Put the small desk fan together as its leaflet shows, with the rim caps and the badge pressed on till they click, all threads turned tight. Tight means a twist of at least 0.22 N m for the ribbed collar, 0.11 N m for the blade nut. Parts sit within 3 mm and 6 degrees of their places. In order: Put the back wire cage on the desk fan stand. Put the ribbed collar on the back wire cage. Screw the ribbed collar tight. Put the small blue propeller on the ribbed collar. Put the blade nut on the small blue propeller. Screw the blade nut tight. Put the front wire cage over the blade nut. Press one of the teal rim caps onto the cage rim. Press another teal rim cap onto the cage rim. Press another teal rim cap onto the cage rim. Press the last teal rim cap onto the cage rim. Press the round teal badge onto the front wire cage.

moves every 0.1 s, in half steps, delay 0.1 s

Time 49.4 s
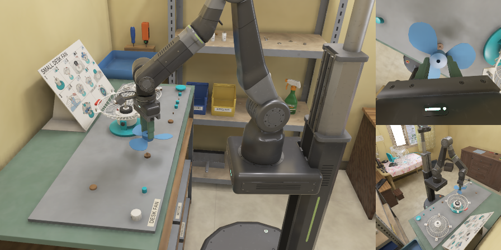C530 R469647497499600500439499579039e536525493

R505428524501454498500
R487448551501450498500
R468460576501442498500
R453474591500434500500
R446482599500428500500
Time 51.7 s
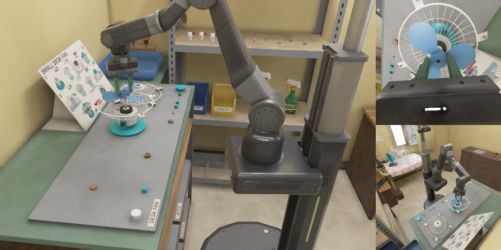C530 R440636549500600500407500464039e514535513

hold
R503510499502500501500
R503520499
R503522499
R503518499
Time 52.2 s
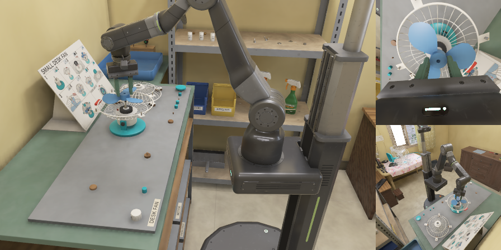C530 R440640549500600501407500463039e513536513

R503510499
hold
hold
R503516499
R503532499
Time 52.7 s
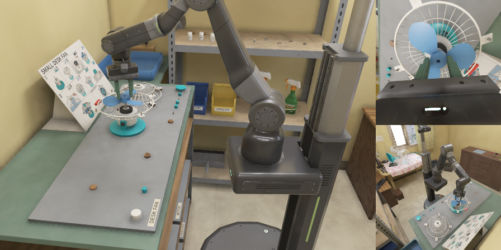C530 R440642549500600501407500463039e513536514

R503534499
R503522499
R503510499
hold
hold
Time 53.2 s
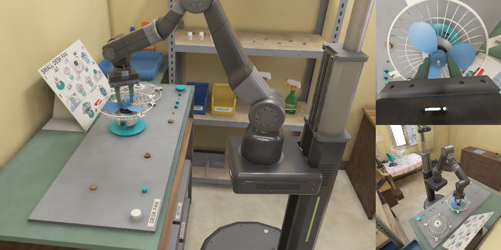C530 R440648549500600501407500464039e510538514

R503500499500500500512
hold
hold
hold
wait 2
R501488498
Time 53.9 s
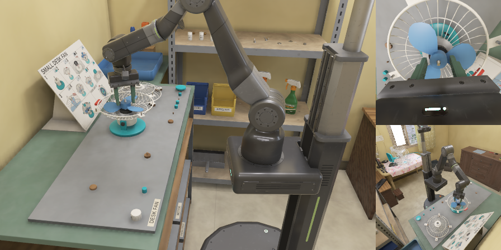C530 R440648549500600501407500464051e510538514

R502472494
R508464475
R516468446
R520478415
R525490393
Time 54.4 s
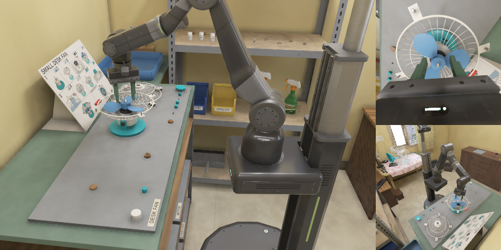C530 R443641539500600501407500464051e516534509

R530498382
R531504381
R529508380
R528512382
R528516382497500501495
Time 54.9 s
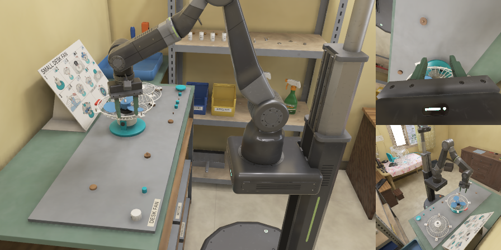C530 R450643507500600501407500464051e524529496

R528518382
R525520383
R525522383
R525526383
R525526383
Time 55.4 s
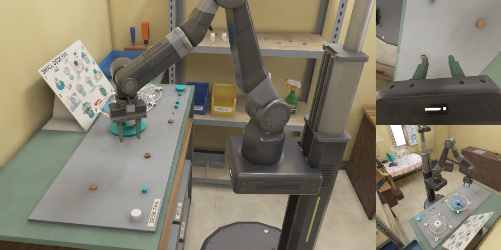C530 R456649475499600501407500464046e526530483

R525528385
R525528385
R522532386498500499500
R522532386
R521534387
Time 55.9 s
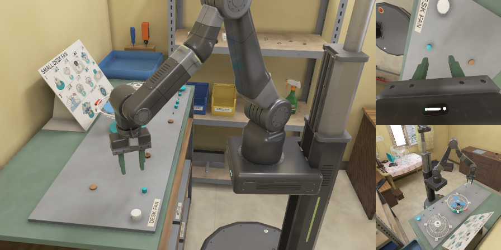C530 R462657444500600501407500464046e524534468

R521536392
R518534410
R514528436
R507518464
hold
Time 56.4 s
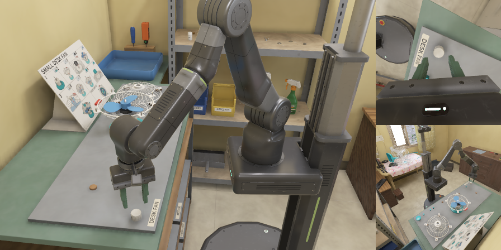C530 R466665424500600501407500464046e523540456

hold
hold
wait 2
R500498504
hold
hold
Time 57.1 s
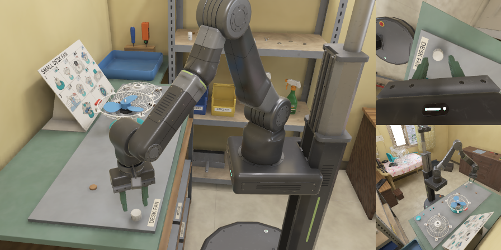C530 R466666423500600500407500464046e522541455

hold
R503518503
R503536503
R503542503
R504536502
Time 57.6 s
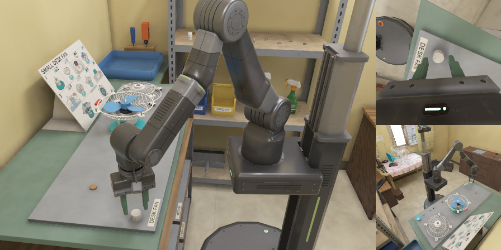C530 R466672424500600500407500464046e520543452

R503520503
hold
R501498503
R502498501500500500460
R502498501500500500460
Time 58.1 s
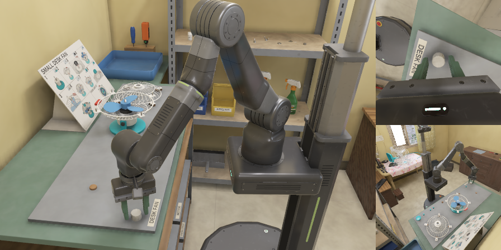C530 R466674424500600500407500464046e519545451

R502498501500500500460
hold
R501498503500500500460
hold
hold
hold
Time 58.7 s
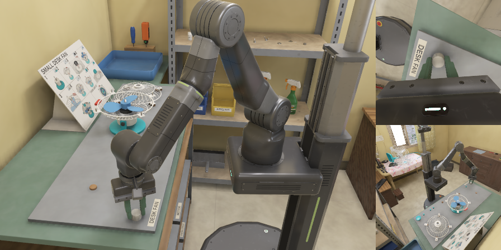C530 R466674424500600500407500464028e519545451

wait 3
R504480502498498499500
R503458503498494499500
R499442517499482502500
R494438534502464501500
R487436566500442500500
R482438594500424500500
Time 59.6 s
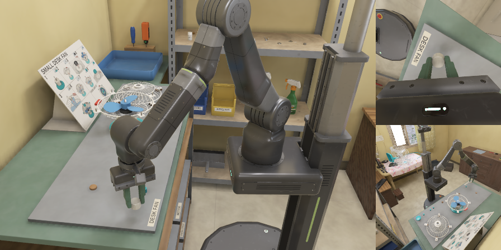C530 R465662429500600500416500446028e524537461

R480446611500410500500
R478456614502402501500
R478464614503398499500
R479468613502396501500
R479474608502396501500
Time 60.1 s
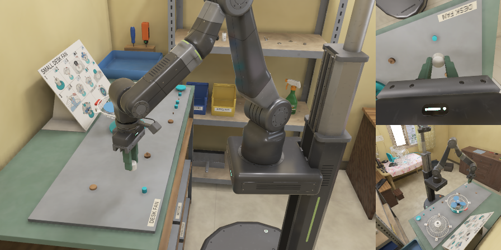C530 R460651455500600499477499403028e527531475

R479478606502396501500
R478478604502396501500
R480480604502396501500
R480482604502396501500
R480482604502396501500
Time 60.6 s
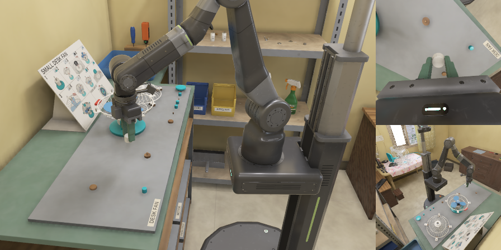C530 R453644485500600499573500432028e526529489

R480482604502396501500
R479482606502396501500
R478484610500396500500
R478484614500396500500
R476486618502398501500
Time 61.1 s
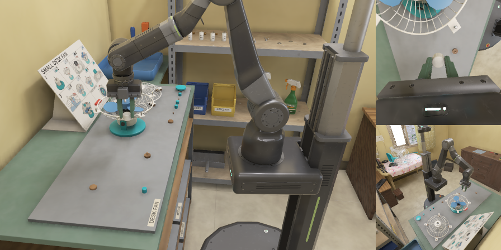C530 R448640511500600499599500511028e523529498

R478486621501402503500
R477488616500412500500
R481490607500426500500
R485496583502446501500
R490500554502466501500
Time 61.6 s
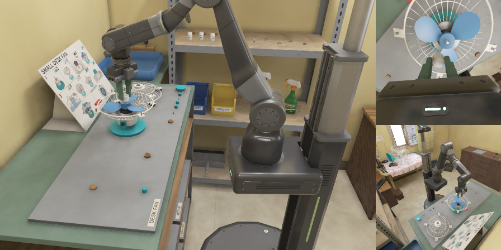C530 R441637544501600499554501584028e515535512

R496500524502484501500
R501500507
hold
hold
hold
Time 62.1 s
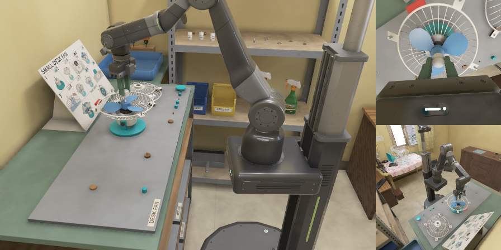C530 R440637550500600500545500589028e514536514

hold
R502498496
R502500494
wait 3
R501508498
R501520498
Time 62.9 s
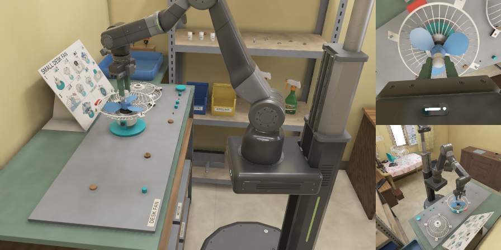C530 R440638549500600500545500589028e514536514

R500522500
R502516501
R503512499
R503510499
R501506498
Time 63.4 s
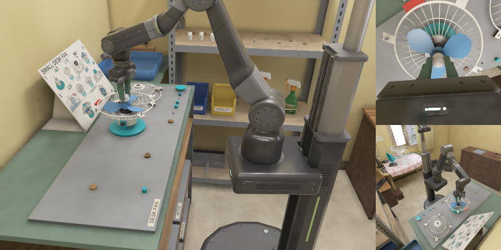C530 R440643549500600499545500589028e512537514

hold
hold
R503500499500532500500
R503500499500570500500
R503500499500598500500
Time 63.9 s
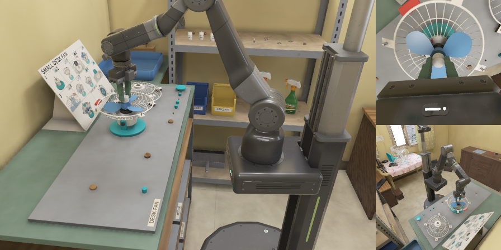C530 R440643549500600499565500576028e512537514

R503500499500610500500
R503500499500616500500
R503500499501618498500
R503500499500618500500
R503500499500618500500
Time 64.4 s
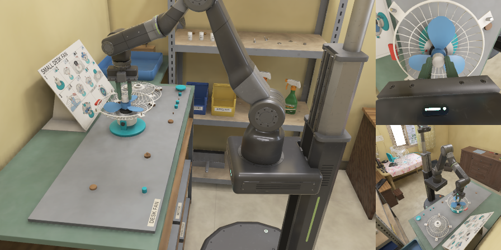C530 R440643549500600499598500481028e512537514

R503500499500620500500
R503500497500620500500
R503500497498618499500
R503500497498618499500
R503500499500618500500
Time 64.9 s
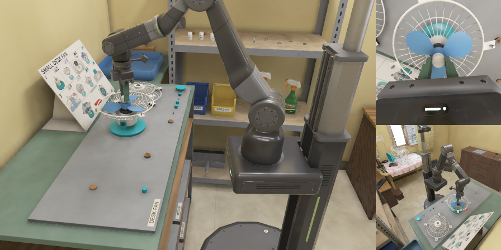C530 R440643549499600500538500408028e512537514

R503500499500618500500
R503500499498620499500
R503500499500620500500
R503500499500618500500
R501500498500618500500
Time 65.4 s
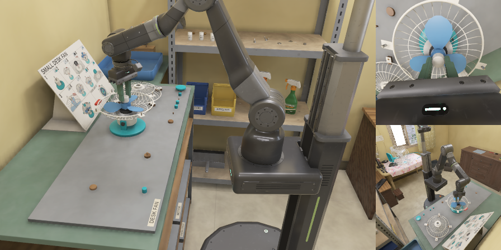C530 R440643549500600500427500431028e512537514

R501500498500618500500
R501500498499618502500
R503500499500618500500
R503500499500620500500
R503500499500620500500
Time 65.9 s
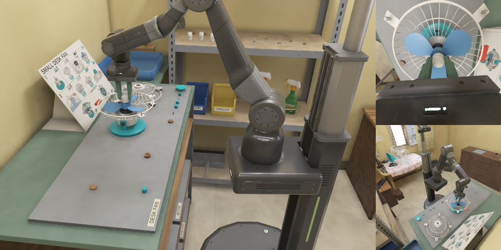C530 R440643549500600501406500533028e512537514

R503500499500618500500
R503500499500618500500
R503500499500616500500
R503500499500604500500
R503500499500586500500
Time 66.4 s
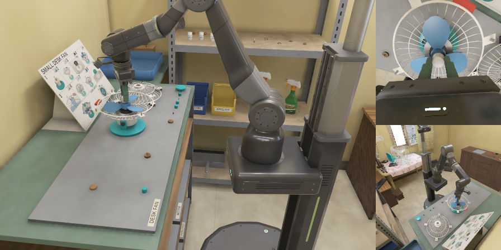C530 R440644549501600500481500598028e511537514

R503500499500550500500
R503500499500518500500
hold
hold
R503500499500500500510
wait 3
